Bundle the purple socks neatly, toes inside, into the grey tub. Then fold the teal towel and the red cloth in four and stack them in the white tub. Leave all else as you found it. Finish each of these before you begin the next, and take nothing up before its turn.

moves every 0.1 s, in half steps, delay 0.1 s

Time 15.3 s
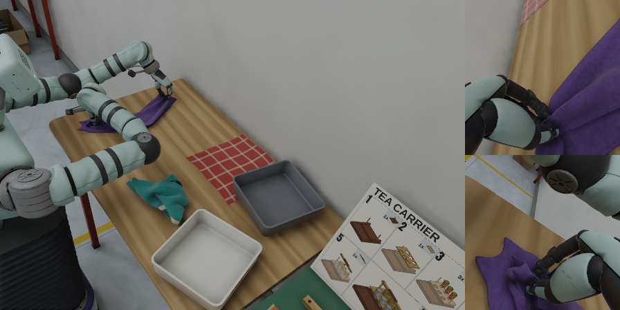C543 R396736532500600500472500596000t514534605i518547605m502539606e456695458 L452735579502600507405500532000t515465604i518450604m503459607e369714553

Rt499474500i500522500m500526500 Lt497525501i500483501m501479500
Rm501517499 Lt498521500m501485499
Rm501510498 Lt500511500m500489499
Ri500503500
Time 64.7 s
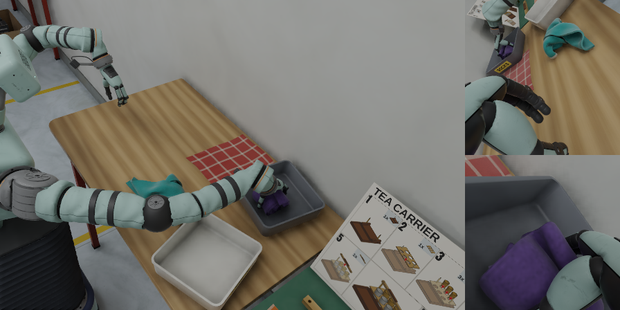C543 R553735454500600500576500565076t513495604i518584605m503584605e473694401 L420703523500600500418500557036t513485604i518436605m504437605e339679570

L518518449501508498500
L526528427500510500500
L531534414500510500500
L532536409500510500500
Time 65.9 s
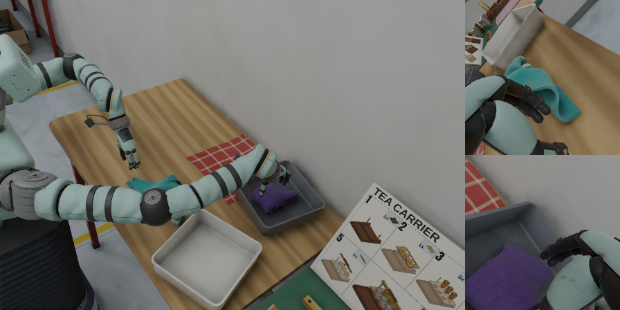C543 R552719453500600500575500566076t513495604i518584605m503584605e473687400 L439725473499600500432499574036t513485604i518436605m504437605e379689547

R460430453500468500500 L513552455
R455430450500464500500 L504542478
R457432451500464500500 L500530493
R462442457499468502500 L498516499
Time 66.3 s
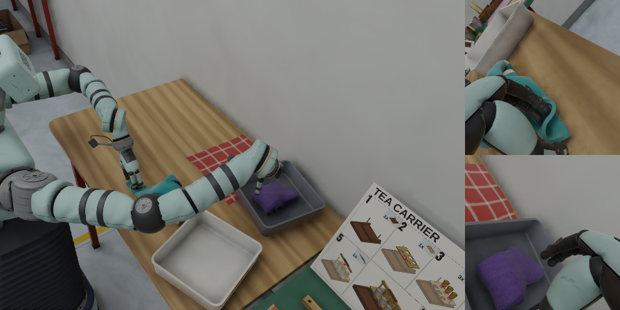C543 R544702442501600500555499584076t513495604i518583605m503584605e471682392 L443736462500600500434500576036t513485604i518436605m504437605e385695539

R470456463499476502500
R483476480499486502500 L498506503m500498501
hold
Li500499501
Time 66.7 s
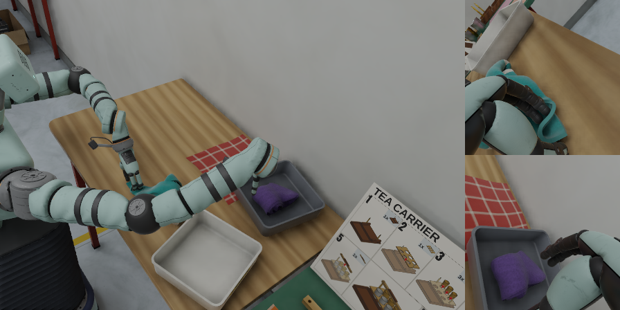C543 R539695436501600500542500591076t513495604i518583605m503584605e469679388 L443737462501600499434501575035t513485604i518437605m504438605e385697539

hold
Lm499497501
hold
Rt500505500i500496500m500496500 Lt500497500i500503500m500501501
Rt500510500i500490500m500491500 Lt500495500i500505500m500504501
Rt500503500i500499500m500499500 L499504502i500505500
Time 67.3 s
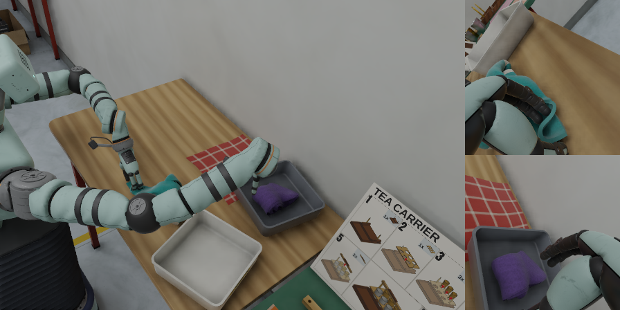C543 R539695436500600500542500591071t513498604i518581605m503582605e469679389 L443737462501600499434501576033t513484604i518438605m503438605e385697539

R497496500t500507500i500496500m500498500 Lt500496500i500506500m500504500
Rt500503500i500497500m500497500 Lt500496500i500506500m500505500
Rt500505500m500495500 Li500506500m500505500
Ri500496500m500495500 Lt500497500i500507499
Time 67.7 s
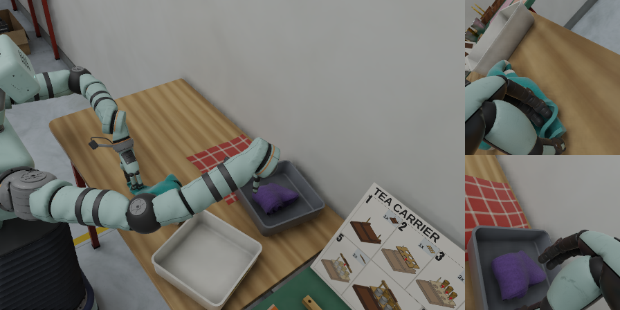C543 R539695436500600500542500591059t513505604i518575605m503577605e469679389 L443737462501600499434501576024t513479604i518442606m503443605e385697539

Ri500499500m500499500 Lt500496500i500507499m500504500
Rt500507500i500496500m500498500 Li500506499m500504500
Rt500501500i500499500m500498500 Lt500496500i500505500m500504501
Rt500504500i500497500 Lt500496500i500505500m500504501
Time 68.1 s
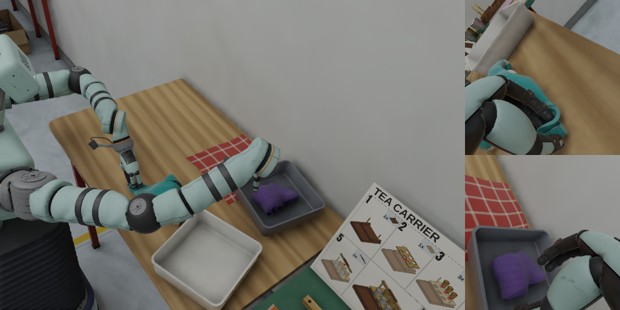C543 R539695436500600500542500591051t513509604i518572605m503574605e469679389 L443737462501600499434501575015t513475604i518448605m504447605e385697539

Rt500497500i500501500 Lt500496500i500505500m500504500
Ri500501500m500499500 Lt500495500i500506500m500505500
Ri500501500 Lt500495500i500506500m500505500
Rt500499500 Lt500494500
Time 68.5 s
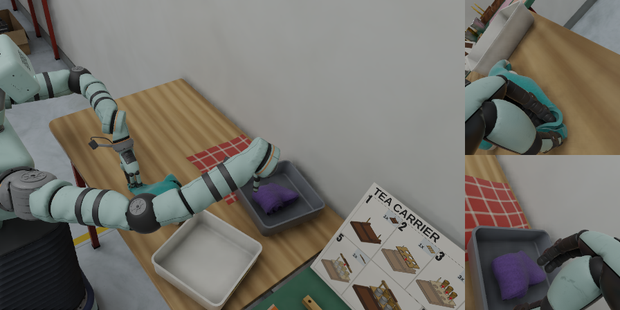C543 R539695436500600500542500591052t513508605i518572605m503572605e469678389 L443736462501600499434501575009t513473605i518451606m504451605e385697539

Lt500493499i500501499
L495500504t500493499m500500499
L495478504t501492498i500507498m500503499
L498454503t501488496i499511497m500505498
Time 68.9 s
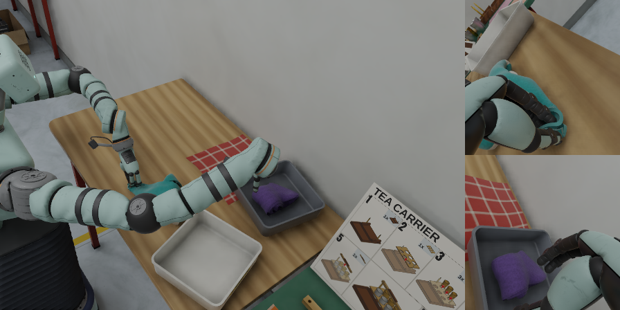C543 R539695436500600500542500591052t513507604i518572605m503572605e469679389 L443736462500600500434500576006t513470605i518452606m503451605e385696539

L498438503t501485494i499513496m500506498
L495432504
L495426511497502498500
L496418519492502494500
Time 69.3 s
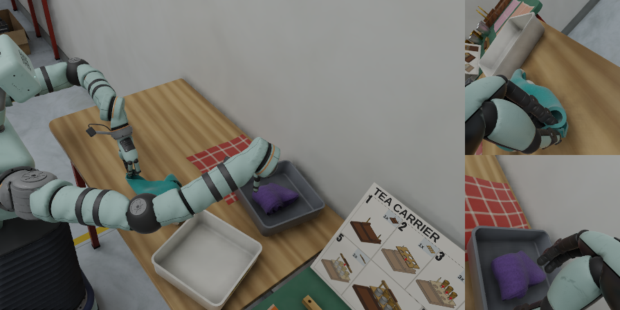C543 R539695436500600500542500591052t513507604i518572605m503572605e469678389 L443725463500600500434500575003t513470605i518456606m503454605e385689539

L497410528490502493500
L496404532490502490500
L494404532490502490500
L494404532489502492500
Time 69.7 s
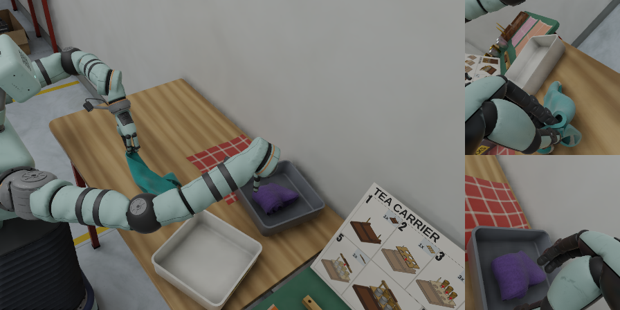C543 R539695436500600500542500591052t513507604i518572605m503572605e469678389 L443703469507599492436510576002t513470605i518456606m503454605e381681544

L495404534489502492500
R490496503 L496404536489504492500
R470494510503496502500 L495406541489502492500
R447490518505492506500e491498468 L494410545488502489500
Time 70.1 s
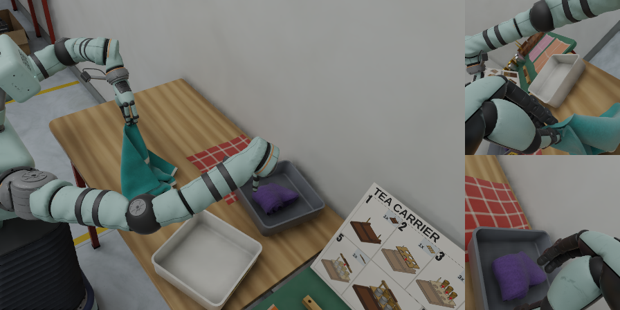C543 R539695436500600500542500591052t513507604i518572605m503572605e469678388 L443684475512598485438520576002t513469605i518456606m503454605e376675547

R425486524507488508500e486494462 L492414551487508491500
R412484529507486510500e483492463 L492418558487512491500
R408488534509484512500e483498465 L494424565485514489500
R407486536509484512500 L495426571484514491500
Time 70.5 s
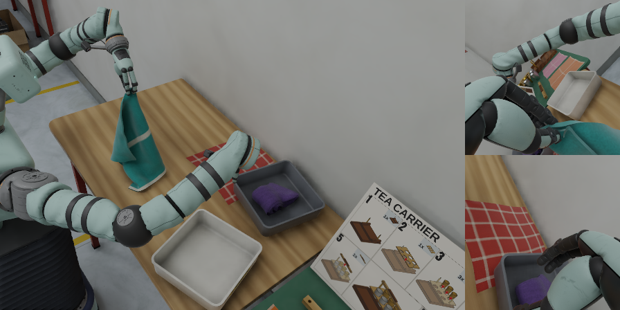C543 R524693441495600504534498594052t513507604i518572605m503572605e465677379 L442666486518595475444531577002t513469605i518455606m503453605e373672550

R406486533508484513500 L495426571486514492500
R406486533508484513500 L494430570487512491500e513496485
R409484533509484512500 L495442568485512489500e521504481
R409486533509484512500 L494460565488512493500e520502480
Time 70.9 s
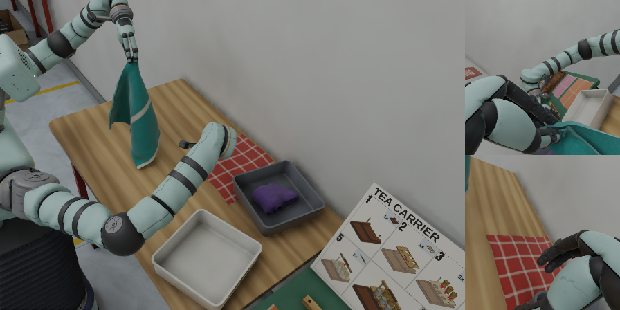C543 R504691449487599508524495597052t513507604i518572605m503572605e461675372 L441649502521590462455544578002t513469605i518455606m503453605e373670549

R408486534508484513500 L496488556492506497500e515508489
R408484534508484513500 L497512545e511518498
R408484534509484512500 L496524536e505528504
R410486531509486512500 L494526528
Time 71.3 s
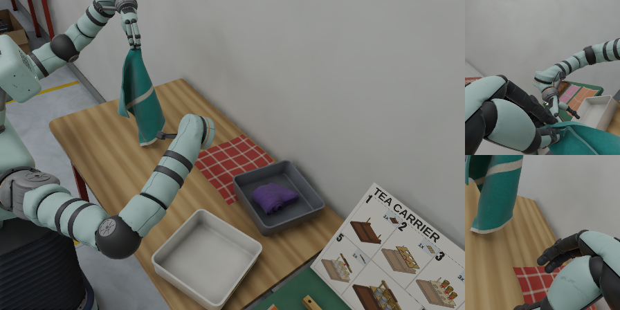C543 R485689457478597512513491599052t513507604i518572605m503572605e459674369 L441646514522586454462551577002t513469605i518455606m503453605e375672547

R427488526507488510500 L495516516
R450490518505492506500
R474494508
R489496502
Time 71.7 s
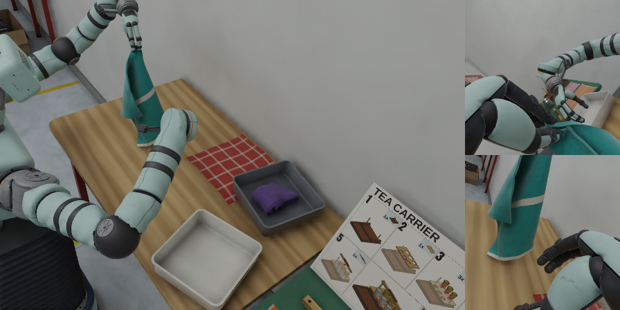C543 R469687463471595514505487599052t513507604i518572605m503572605e459674369 L441650518522586455461550577002t513469605i518455606m503453605e375675549

R496496499502498501500 L496498499
R497496500
hold
hold
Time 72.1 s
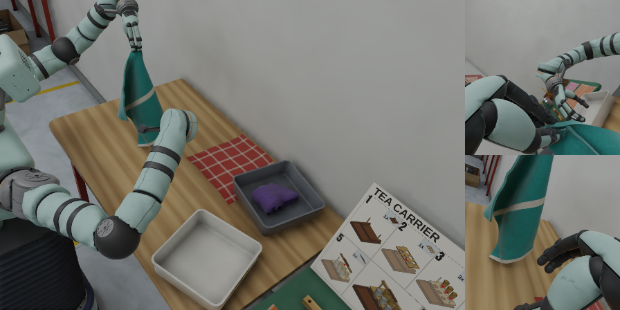C543 R468687463470594515504486599052t513507604i518572605m503572605e459674369 L441650518522587455461550577002t513469605i518455606m503453605e375675549

hold
hold
L494496498
hold
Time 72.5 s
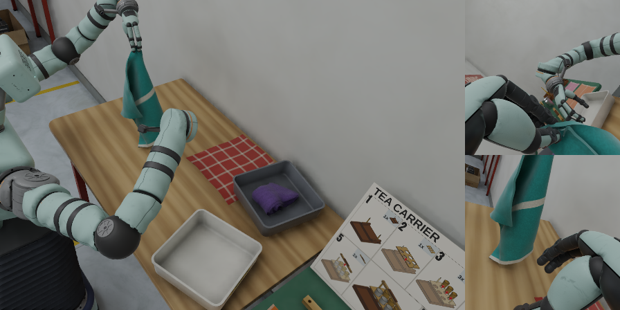C543 R468687463470594515504486599052t513507604i518572605m503572605e459674369 L441650518522587455461550577002t513469605i518455606m503453605e375675549

hold
hold
hold
hold
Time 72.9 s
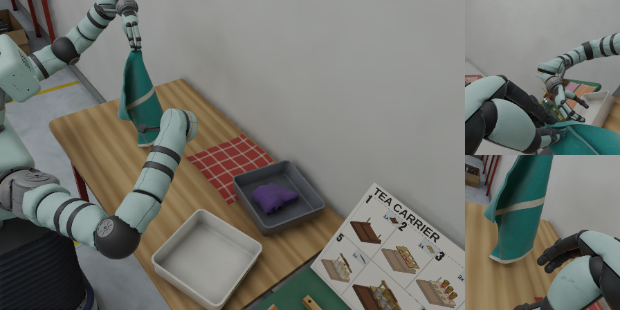C543 R468687463470594515504486599052t513507604i518572605m503572605e459674369 L441650518522587455461550577002t513469605i518455606m503453605e375675549

hold
hold
hold
hold
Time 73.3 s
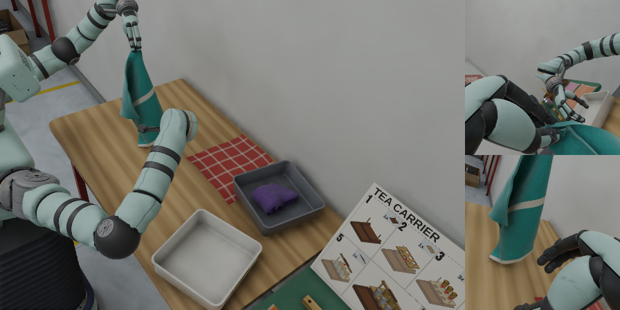C543 R468687463470594515504486599052t513507604i518572605m503572605e459674369 L441650518522587455461550577002t513469605i518455606m503453605e375675549

hold
hold
hold
hold
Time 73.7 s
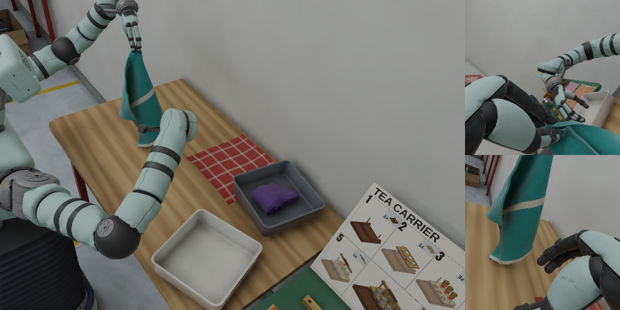C543 R468687463470594515504486599052t513507604i518572605m503572605e459674369 L441650518522587455461550577002t513469605i518455606m503453605e375675549

hold
hold
hold
hold
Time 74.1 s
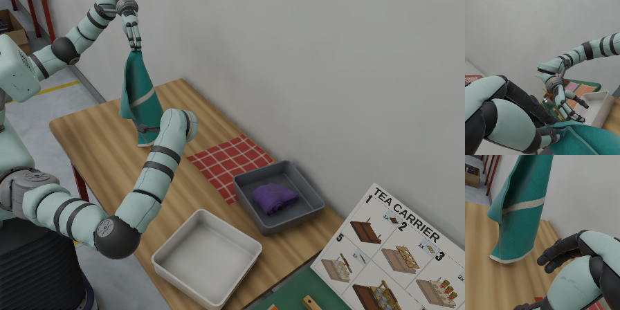C543 R468687463470594515504486599052t513507604i518572605m503572605e459674369 L441650518522587455461550577002t513469605i518455606m503453605e375675549

hold
hold
hold
hold
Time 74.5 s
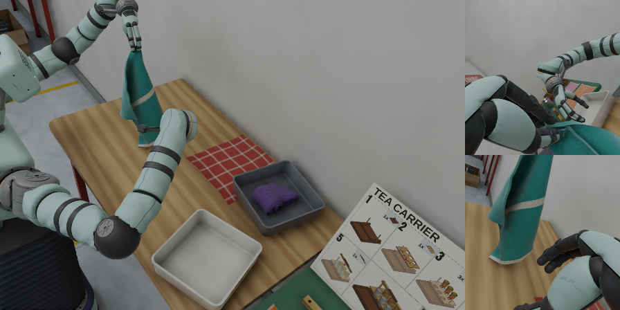C543 R468687463470594515504486599052t513507604i518572605m503572605e459674369 L441650518522587455461550577002t513469605i518455606m503453605e375675549

hold
hold
hold
hold
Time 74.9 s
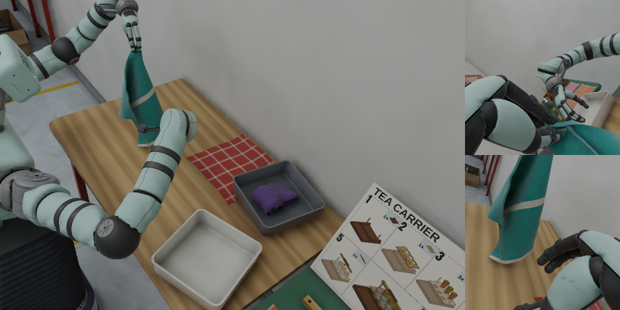C543 R468687463470594515504486599052t513507604i518572605m503572605e459674369 L441650518522587455461550577002t513469605i518455606m503453605e375675549

hold
hold
hold
hold
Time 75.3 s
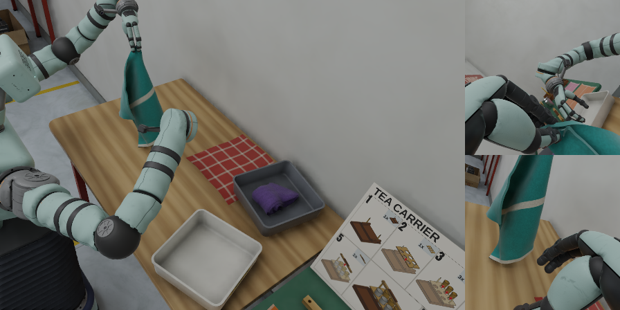C543 R468687463470594515504486599052t513507604i518572605m503572605e459674369 L441650518522587455461550577002t513469605i518455606m503453605e375675549

hold
hold
hold
hold
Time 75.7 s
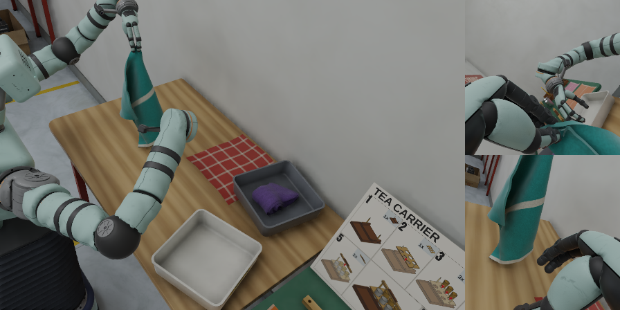C543 R468687463470594515504486599052t513507604i518572605m503572605e459674369 L441650518522587455461550577002t513469605i518455606m503453605e375675549

hold
hold
hold
hold
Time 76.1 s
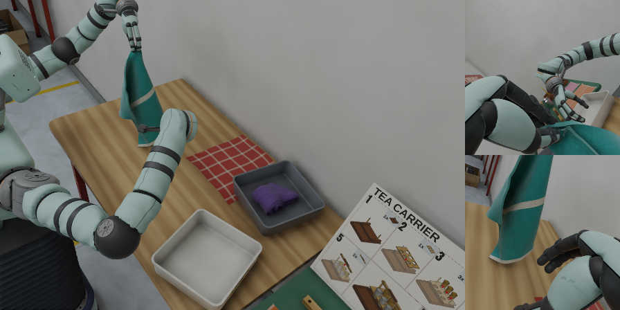C543 R468687463470594515504486599052t513507604i518572605m503572605e459674369 L441650518522587455461550577002t513469605i518455606m503453605e375675549

hold
R476494519498510503500
R452490542495522506500
R437488558494528508500
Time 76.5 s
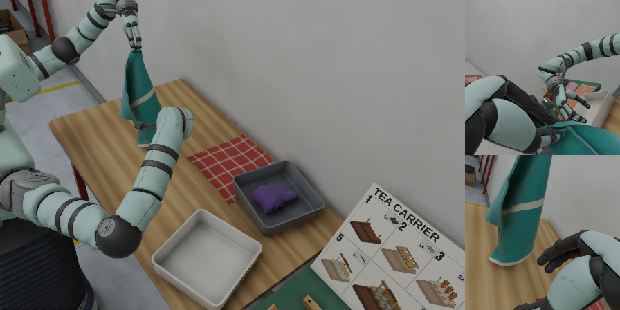C543 R465686466469594515510487599052t513507604i518572605m503572605e459674369 L441650518522587455461550577002t513469605i518455606m503453605e375675549

R430488565495532511500
R426488567495534511500
R426488567495534511500
R434490570495534511500e522478581
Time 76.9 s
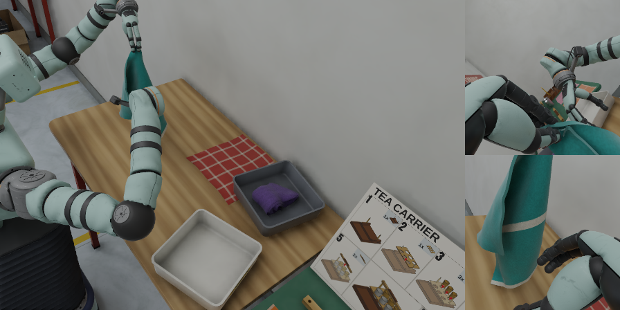C543 R452684478466593517531493595052t513507604i518572605m503572605e464673380 L441650518522587455461550577002t513469605i518455606m503453605e375675549

R442496572495532511500e517474589
R466510570498520506500e514490582
R491526566
R497534548
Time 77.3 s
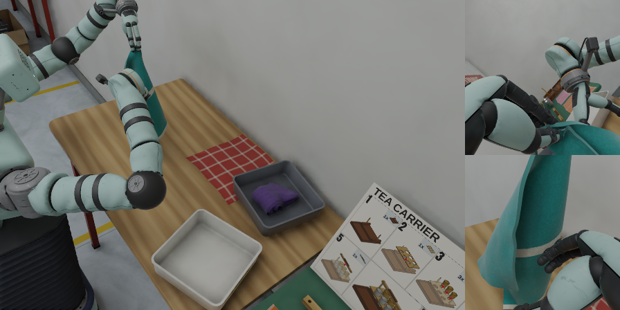C543 R441685496464591521551500586052t513507604i518572605m503572605e468668397 L440650518522587455461550577002t513469605i518455606m503453605e375675549

R494538528
R487538515
R483538510
R483538510 L496498499
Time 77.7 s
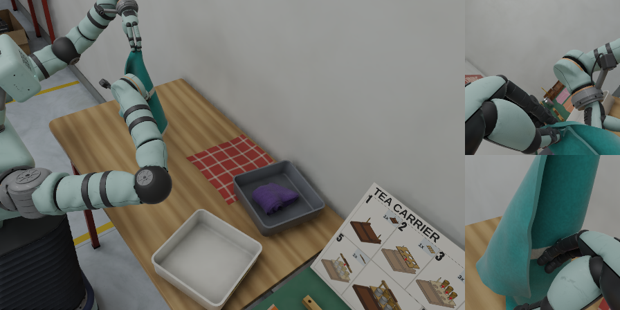C543 R440693502464591522551500586052t513507604i518572605m503572605e470672404 L441650518522587455461550577002t513469605i518455606m503453605e375675549

R483534510
R488520506
hold
hold
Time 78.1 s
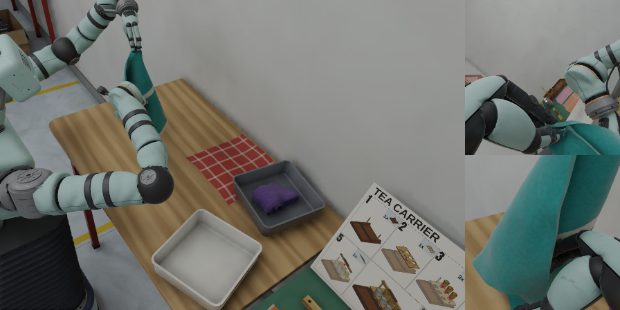C543 R437701504464591522551500586052t513507604i518572605m503572605e471675407 L441650518522587455461550577002t513469605i518455606m503453605e375676549

hold
hold
R498498499
hold
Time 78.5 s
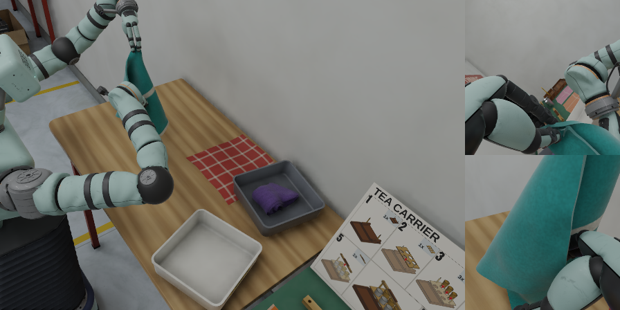C543 R437701504464591522551499586052t513507604i518572605m503572605e471675407 L441650518522587455461550577002t513469605i518455606m503453605e375675549

R500500497
hold
hold
hold
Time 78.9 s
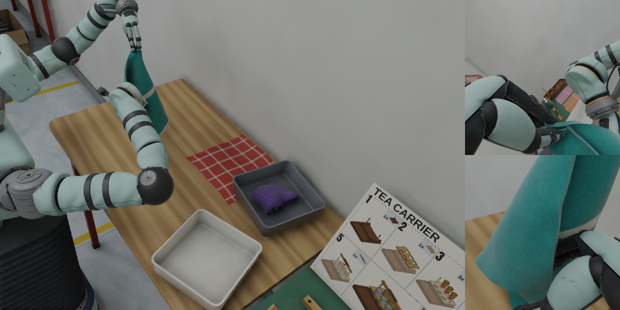C543 R438701503464591522551499586052t513507604i518572605m503572605e471675406 L441650518522587455461550577002t513469605i518455606m503453605e375676549

hold
hold
hold
hold
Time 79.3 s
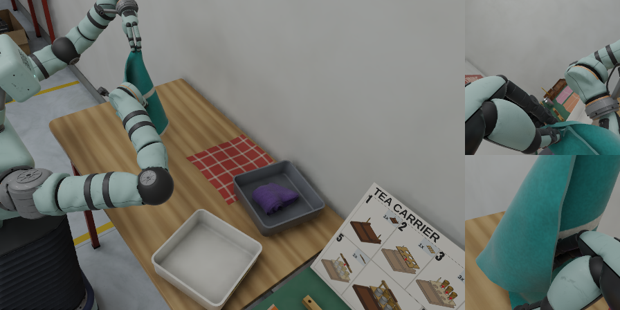C543 R438701503464591522551499586052t513507604i518572605m503572605e471675406 L441650518522587455461550577002t513469605i518455606m503453605e375676549

hold
hold
hold
hold
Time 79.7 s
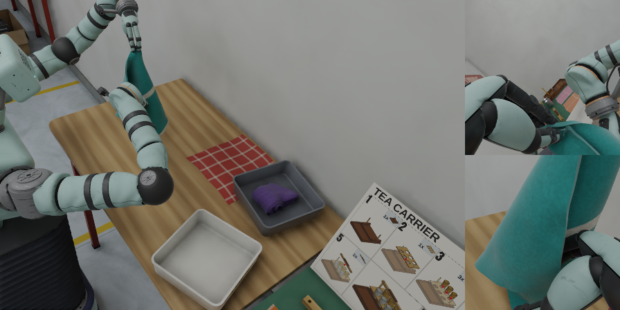C543 R438701503464591522551499586052t513507604i518572605m503572605e471675406 L441650518522587455461550577002t513469605i518455606m503453605e375676549

hold
hold
hold
hold
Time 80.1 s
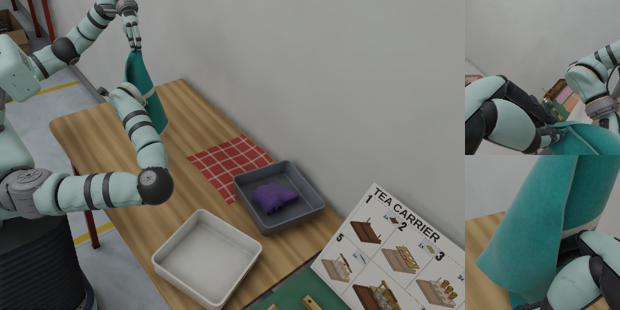C543 R438701503464591522551499586052t513507604i518572605m503572605e471675406 L441650518522587455461550577002t513469605i518455606m503453605e375676549

hold
hold
hold
hold
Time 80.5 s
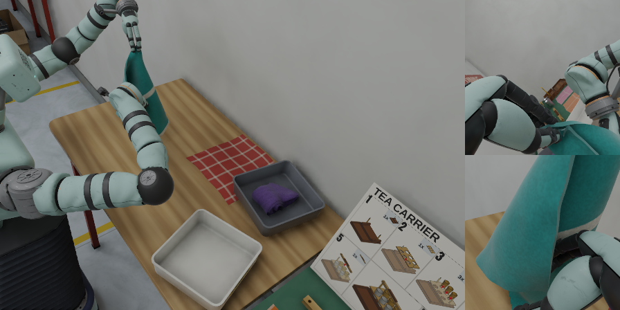C543 R438701503464591522551499586052t513507604i518572605m503572605e471675406 L441650518522587455461550577002t513469605i518455606m503453605e375676549

hold
hold
hold
hold
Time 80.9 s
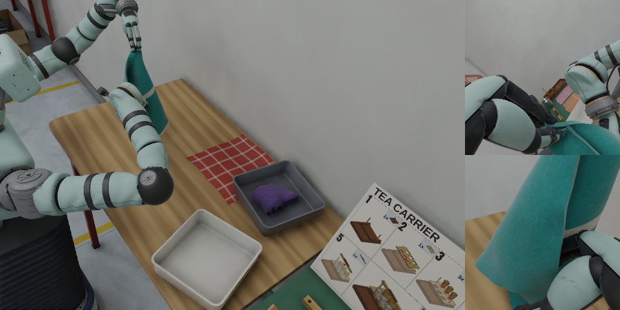C543 R438701503464591522551499586052t513507604i518572605m503572605e471675406 L441650518522587455461550577002t513469605i518455606m503453605e375676549

hold
hold
hold
hold
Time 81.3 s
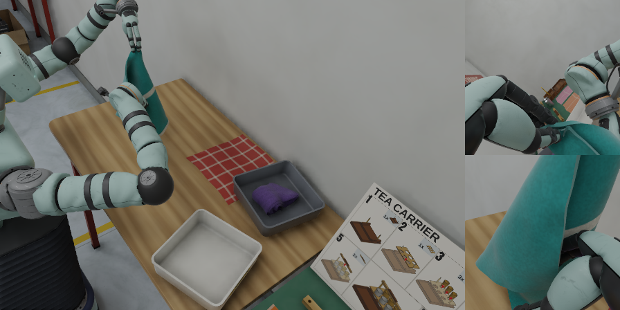C543 R438701503464591522551499586052t513507604i518572605m503572605e471675406 L441650518522587455461550577002t513469605i518455606m503453605e375676549

hold
hold
hold
R497494500t500502500i500498500m500498500
R497490500t500505500i500495500m500495500
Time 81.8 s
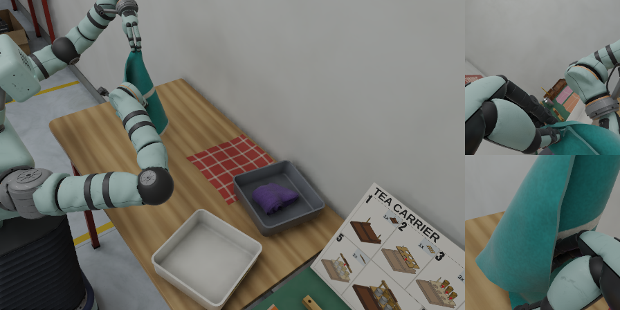C543 R438701503464591522551499586052t513507604i518572605m503572605e471675406 L441650518522587455461550577002t513469605i518455606m503453605e375676549

R497492500m500495500
Rt500505500i500495500m500495500
Rt500504500i500495500m500495500
Rt500504500i500495500m500495500
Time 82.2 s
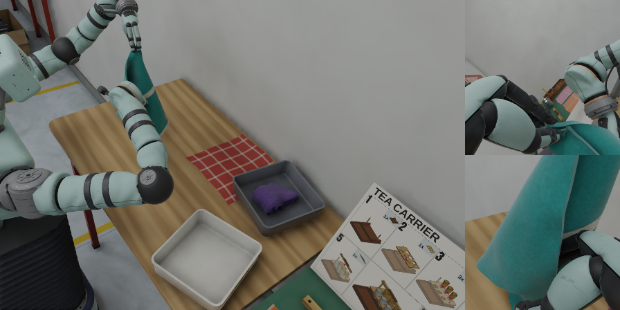C543 R438700504464591522551500586043t513512605i518567605m503567605e471675407 L441650518522587455461550577002t513469605i518455606m503453605e375676549

Rt500504500i500495500m500495500
Rt500504500i500495500m500495500
Rt500504500i500495500m500495500
Rt500504500i500495500m500495500
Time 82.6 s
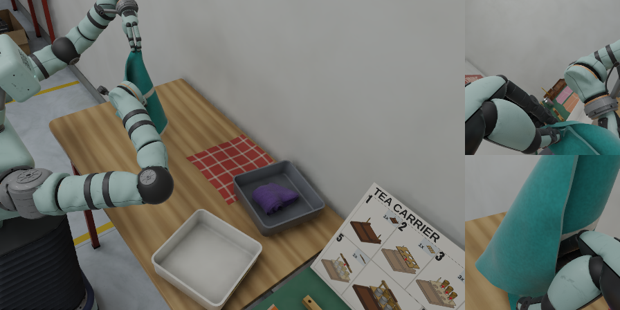C543 R438700504464591522551499586032t513516605i517561605m503560605e471675407 L441650518522587455461550577002t513469605i518455606m503453605e375676549

Rt500504500i500495500m500495500
Rt500504500i500495500m500495500
Rt499505500i500495500m500495500
Rt499505500i500494500m500495500
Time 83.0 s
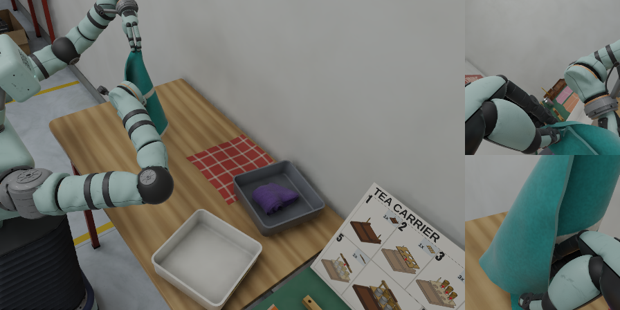C543 R438700504464591522551499586021t513521605i517555605m503554605e471675407 L441650518522587455461550577002t513469605i518455606m503453605e375676549

Rt500505500i500494500m500495500
Rt500505500i500494500m500495500
Rt500505500i500494500m500495500
Rt500505500i500494500m500495500
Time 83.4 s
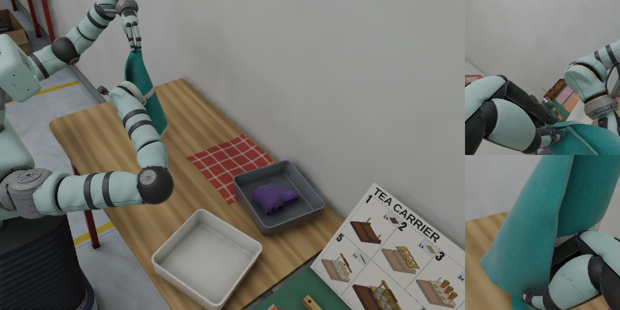C543 R438700504464591522551499586009t513526605i517548606m503548605e471675407 L441650518522587455461550577002t513469605i518455606m503453605e375676549

Rt500505500i500494499m500494500
Rt500506500i500494498m500494500
Rt500507499i500494498m500494499
R497496498t500506498i500496499m500497498 L496498499
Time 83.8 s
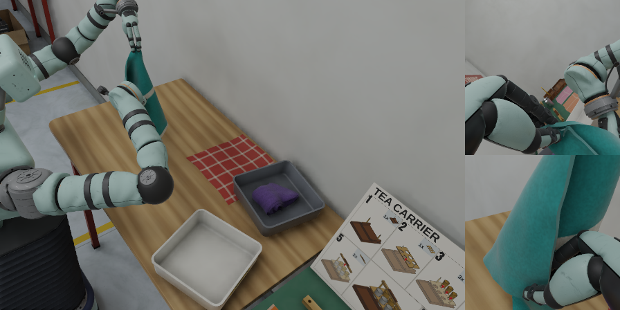C543 R438700504464591522551499586002t513529606i518543606m503543607e471675407 L441650518522587455461550577002t513469605i518455606m503453605e375676549

R500488490498496496500t501512496i499493497m501495497 L484500501505492504500
R503480480499490492500t501516495i498489496m501494497 L471502499510484507500
R503474472498486489500t501518494m501493497 L461504499511478508500
R505470466496484485500 L457508501513474509500
